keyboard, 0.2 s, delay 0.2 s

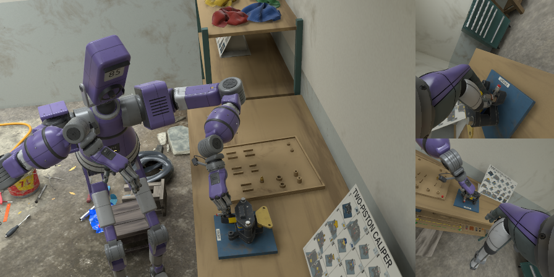R -343 925 1170, 1 100 0, 95 -1 -32, 96, tips 15 -12 123, 21 106 124, 4 106 125, -13 107 122. L -16 1101 1214, 39 91 -11, 19 4 98, 4, tips 16 -33 124, 16 -60 125, 6 -44 69, -10 -40 61. Base. Camera 2014, -4 55 83, 100 7 0

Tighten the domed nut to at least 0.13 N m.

L> d1 r1 e12 x4 index 1 1 -1 middle 0 0 -1 ring 0 -1 -2
